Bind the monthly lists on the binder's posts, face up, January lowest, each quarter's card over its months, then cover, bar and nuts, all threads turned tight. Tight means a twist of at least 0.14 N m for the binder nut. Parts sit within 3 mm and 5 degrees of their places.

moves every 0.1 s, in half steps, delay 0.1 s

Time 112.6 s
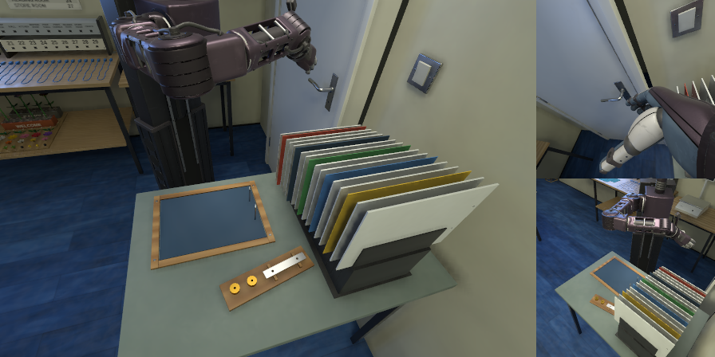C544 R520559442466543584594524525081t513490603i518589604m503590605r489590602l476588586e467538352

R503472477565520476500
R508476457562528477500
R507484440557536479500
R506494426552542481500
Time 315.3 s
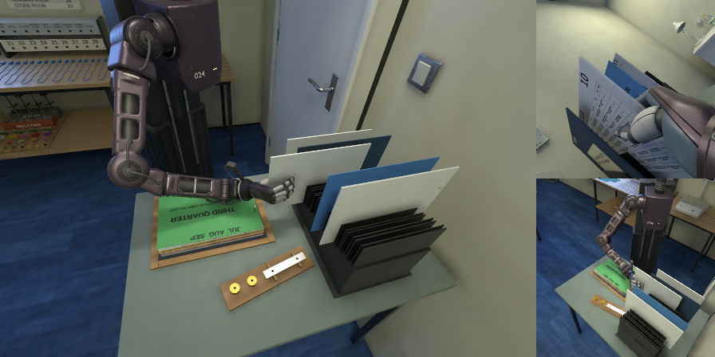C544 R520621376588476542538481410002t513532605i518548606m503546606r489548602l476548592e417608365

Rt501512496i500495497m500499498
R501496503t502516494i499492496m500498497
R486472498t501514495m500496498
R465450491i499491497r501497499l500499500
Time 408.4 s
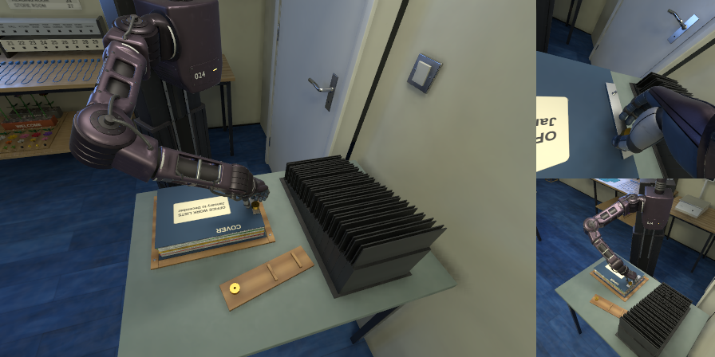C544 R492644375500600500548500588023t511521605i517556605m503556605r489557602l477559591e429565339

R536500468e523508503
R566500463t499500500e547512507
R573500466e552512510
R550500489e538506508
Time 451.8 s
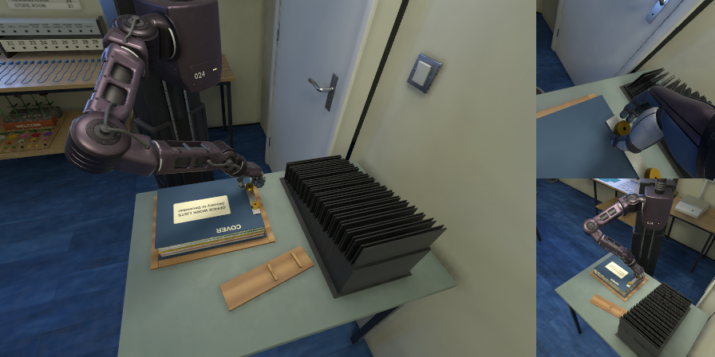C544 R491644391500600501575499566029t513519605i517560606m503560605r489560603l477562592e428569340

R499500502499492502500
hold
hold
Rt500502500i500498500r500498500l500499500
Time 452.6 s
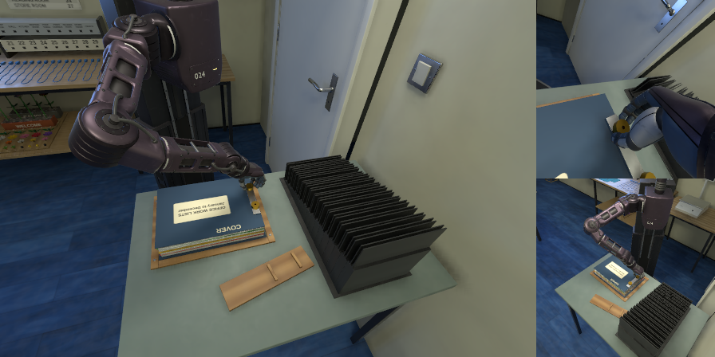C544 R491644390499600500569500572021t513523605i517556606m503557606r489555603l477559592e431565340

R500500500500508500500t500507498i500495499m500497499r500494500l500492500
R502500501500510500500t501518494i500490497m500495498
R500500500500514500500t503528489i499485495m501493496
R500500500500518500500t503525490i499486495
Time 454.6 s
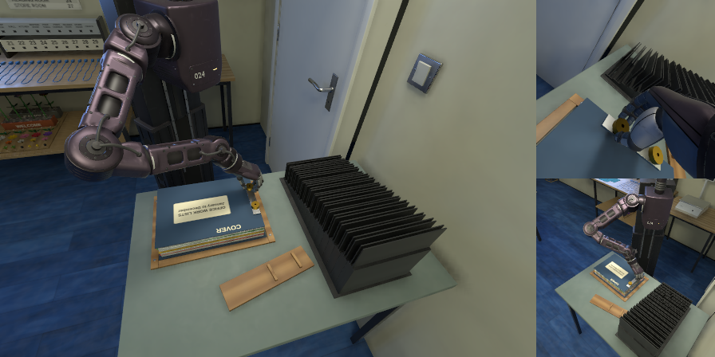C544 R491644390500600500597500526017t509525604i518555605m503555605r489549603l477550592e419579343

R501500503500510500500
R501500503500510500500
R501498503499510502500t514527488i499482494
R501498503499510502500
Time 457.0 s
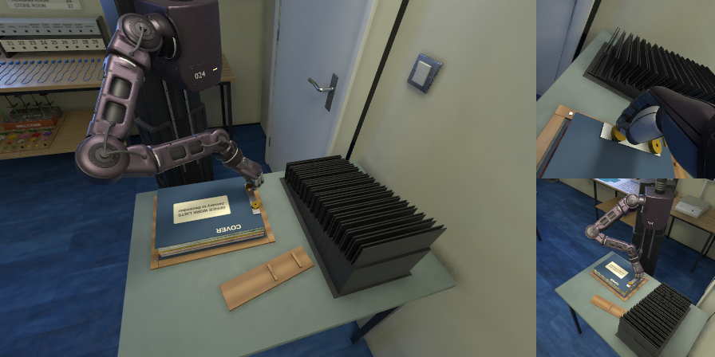C544 R493643391501600501600499499000t518541599i517550605m504551606r489544603l477546592e419586347

R492510499t496490504i501499499m500499499r500502500l500502500
R488514497497500503500t496485505i501504500m500504499r500508500l499506500
R486516498496500505500t496479505i501510500m500508499r500515500l500514500
R488516502t495477505i500510500m500508499r500511500l500512500
R493516521t495472506i500508500r500509500
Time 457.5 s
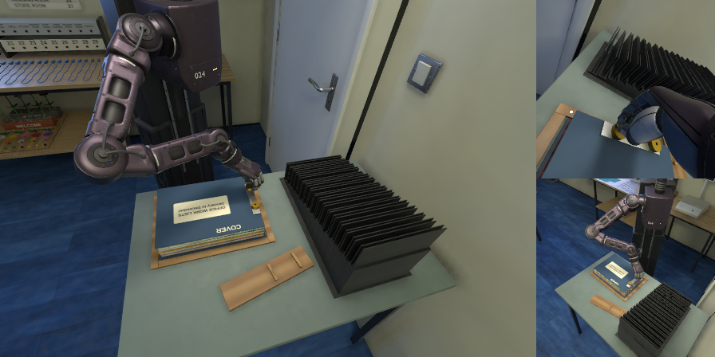C544 R492643391501600500600499499001t517541599i518554606m503556605r489551603l476551592e418586347

R493516545t494469506i500503500r500505500l501506500
R493516547t497466506
Rt499464505
R499502508t501496500
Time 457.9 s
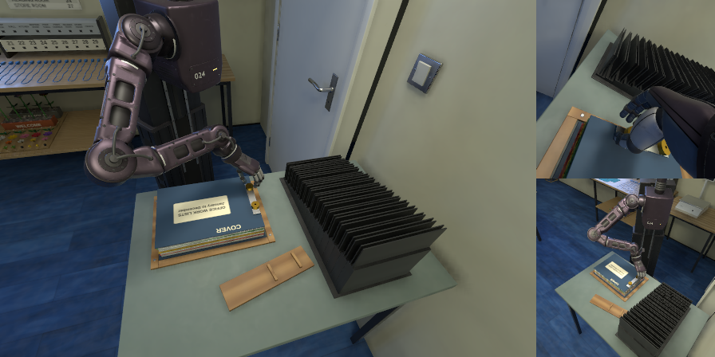C544 R491645397499600500600501499032t511517604i518561606m503561605r489561603l477562592e421590349

Rt502509500
Rt502513500
hold
hold
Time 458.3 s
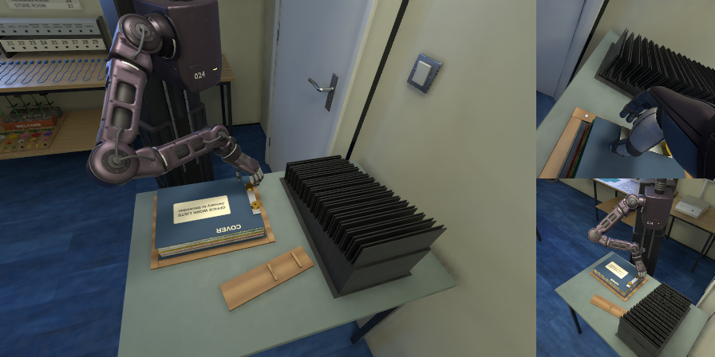C544 R490645398499600500600501499034t512514605i518561606m503561605r489561603l477563592e421591349

R504500502t500502500
hold
hold
hold
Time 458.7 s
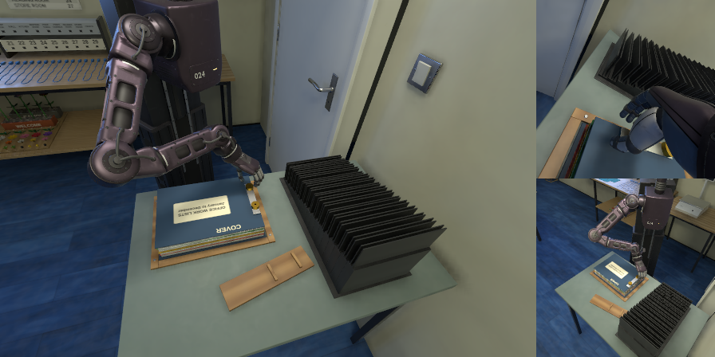C544 R491645398499600500600501499031t512518605i518561606m503561605r489561603l477563592e421591349

R496496509t500502500i500498500m500498501r500496500l500496500
R492494509t501509498i500495499m500498500
R488496482500492500500t500504500i500496500m500496500l500498500
R491500446500482500500t501510498i500494499l500499500
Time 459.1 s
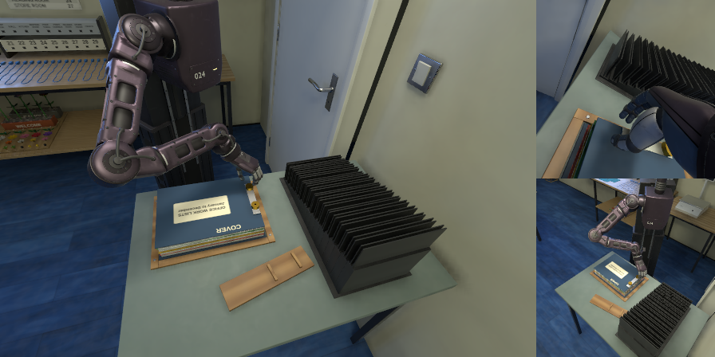C544 R490644399499600500600501500024t513522604i518558605m503560605r489558603l477559592e421591350

R499500421500478500500t501517495i499491498m500495499r500495498
R510500422500478500500t500498500i500501500m500498500r500494499
R522500450497480501500m499493498r500498499
R526502485497480501500t497492502i497496499m500495499r500501500
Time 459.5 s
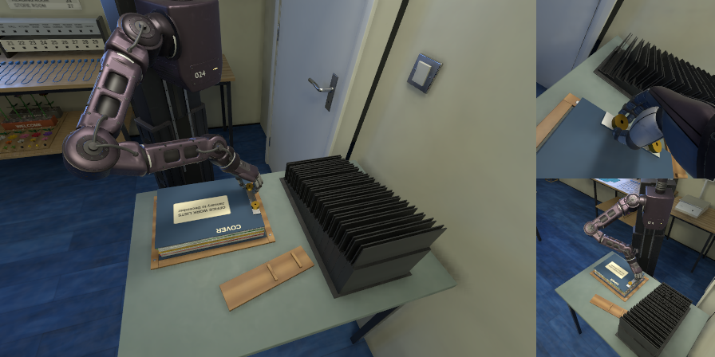C544 R491644387500600499599500516020t514527603i519561606m504558606r490556602l477559592e416581345

R511502540500478500500t499496501m500499500e533502499
R490500568500478500500
R468498569500478500500m500501500
R458498547500476500500t501503499
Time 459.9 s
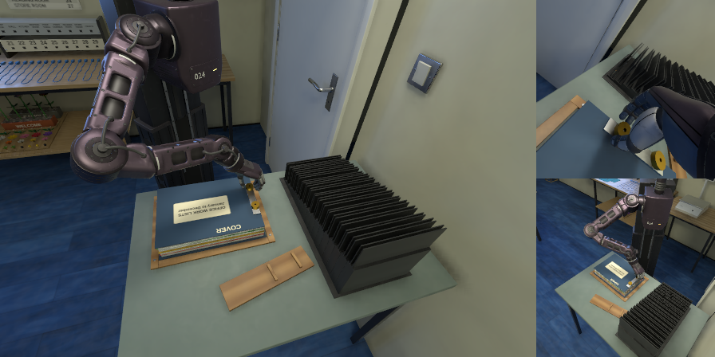C544 R491644394499600500595501531024t512520605i517557605m503556605r489557602l477559592e421580344

R474500495500476500500
R504500451500476500500t500501500
R532500427500478500500
R544502428499480502500r499492499
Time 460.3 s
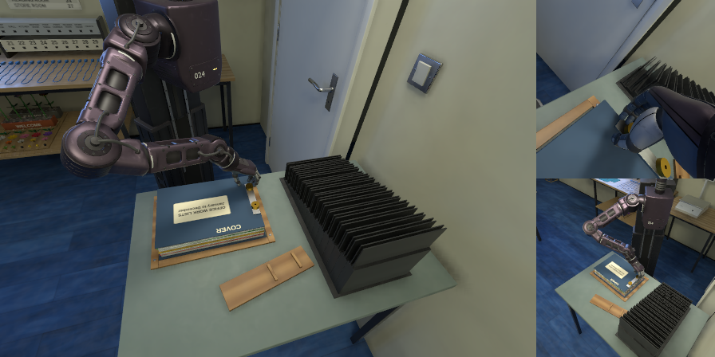C544 R488644393500600500588500548024t513522604i517557605m504560606r490563603l477559592e419577342

R541500461500480500500m499493498
R523500508500480500500i499494499m500497499r500499500
R492498544500478500500i500498500m500499500
R463498560500478500500r500501500
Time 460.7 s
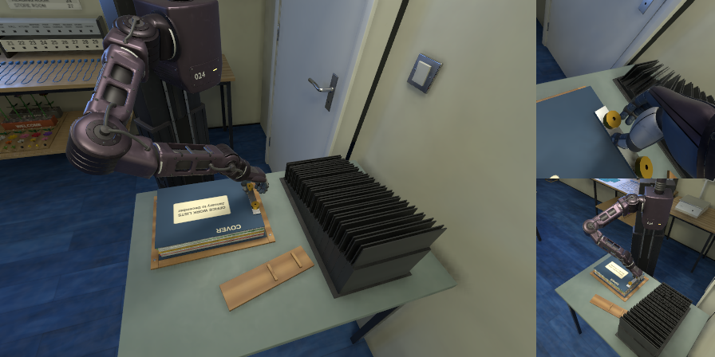C544 R494645388500600500580500560022t513522605i517557605m503556605r489556602l477559592e427570340

R444498548500478500500
R444500524500478500500e482486497
R482500486
R523500462500494500500
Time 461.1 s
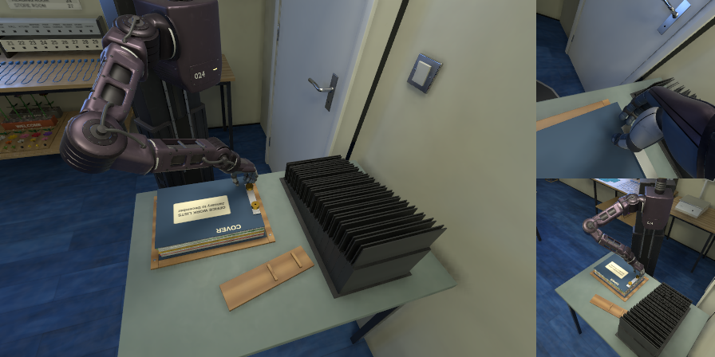C544 R484644395500600500570500572022t512522605i517556605m503556605r489558602l477559592e425570340

R541500466
R537500479r499492499
R534500482m498502501r500492499
Rr500492498
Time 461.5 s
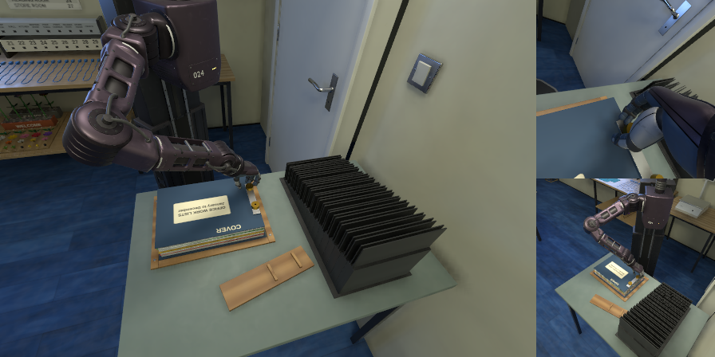C544 R487644392499600501568500574021t512522605i518556605m506555605r489561603l477559592e429566340

Rr501496499
Rm498498499r500501500
Rm499499500r500503501
R499498502t500505500m500499500r500496501l500495500
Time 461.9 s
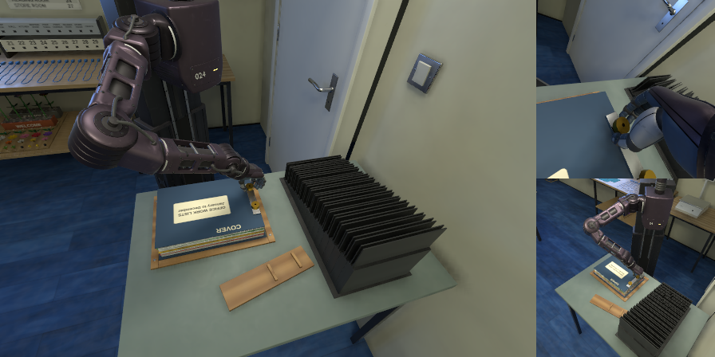C544 R491644390500600500569500573023t512522605i518558606m503558606r490555602l477559592e430566339

R502496501r500495500
R502496501500502500500t500505500r500494500l500494500
R501498503500504500500t500504499i500495499m501497499r500498500
R501500503500506500500t501515495i500490497m500494498
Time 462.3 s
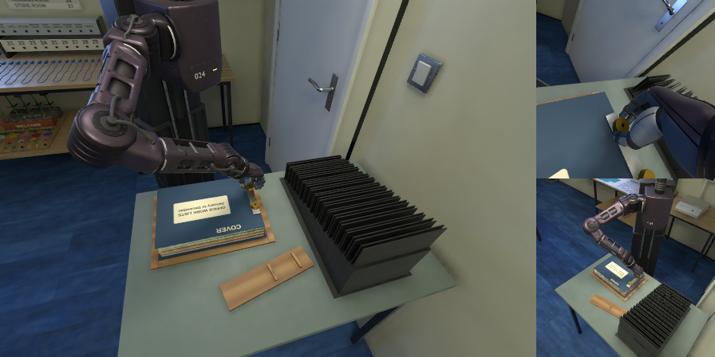C544 R491644390500600500569500572021t513525605i518558606m503558606r489551602l477553592e430566339

R501500503500508500500t503524490i499485496m500491497
R499500502500512500500t503527488i499484495m500491497
R501498503500516500500i499484495m501490496
R501498503498520499500
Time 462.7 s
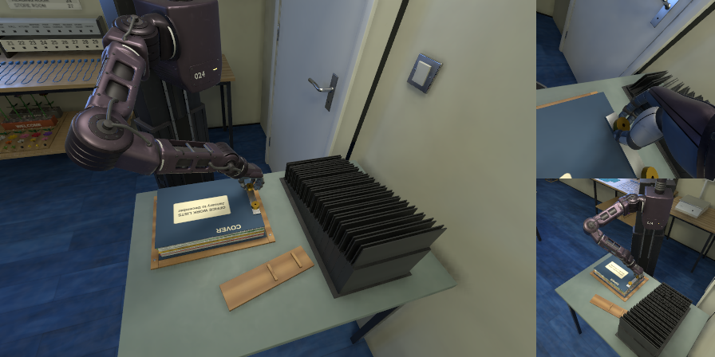C544 R491644390500600500574500567017t512527604i518557605m503557606r489550602l477552592e428567340

R501498503498522499500
R502500501500524500500t504522491i498486496m501491497
R502498501500524500500t505524490i498485495m501490497
R502498501500526500500t506526488i498484494m500490496
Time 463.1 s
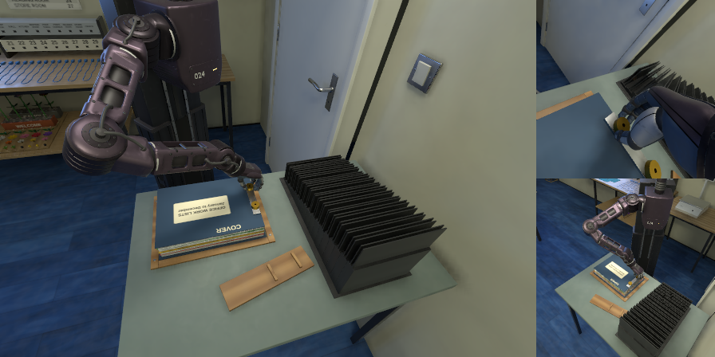C544 R491644390500600500584500555017t510527604i519556606m503557606r489550602l477552592e424572341

R504500502500526500500t507526488m500489496
R504498500500522500500t509526489
R503498499498516499500
R503498499498510499500
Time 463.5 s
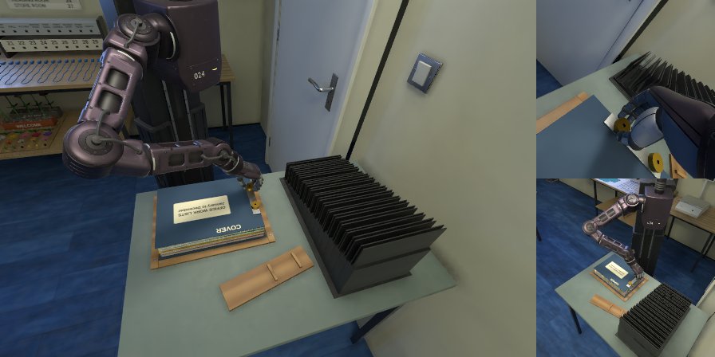C544 R491644390500600500591500541016t508527604i520555605m503557605r489550602l477552592e421576342

R503498499500508500500t511526488i497485495
R505498498500508500500
R505498498498510499500
R502500501500500500500t513526488
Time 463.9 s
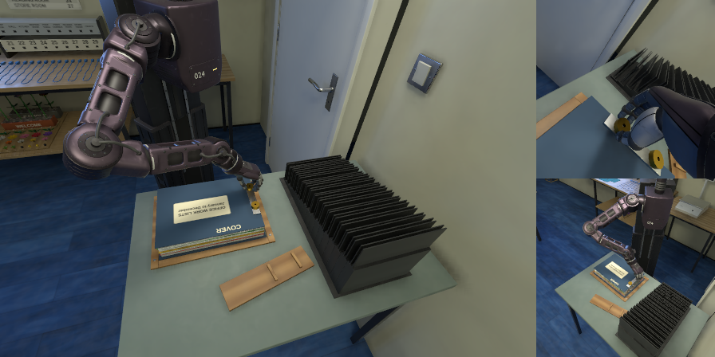C544 R491644390500600500593500535016t508527604i520556605m503557605r489550602l477552592e420577343

Ri497483494m501492497
hold
hold
hold
Rt509522491i499486496m500494498
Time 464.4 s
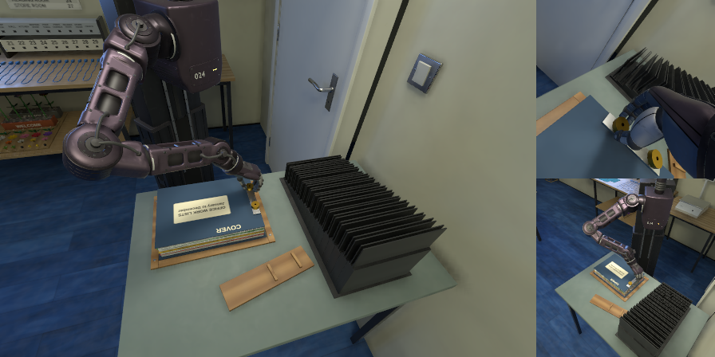C544 R491644390500600500593500537016t511527604i517557606m503555605r489550602l477552592e420577343

R498498506t504509498i500495499m500498500
R498496506t500499500i500501500m500501500r500501500l500501500
R499496506500496500500t500497500i500503500m500503500r500503500l500503500
R500498504500484500500t501495500i500504500m500504500r500506500l500506500
R498500504500470500500t502492500i500505500m500506500r500510500l500510500
R499502502500462500500i500501500r500508500
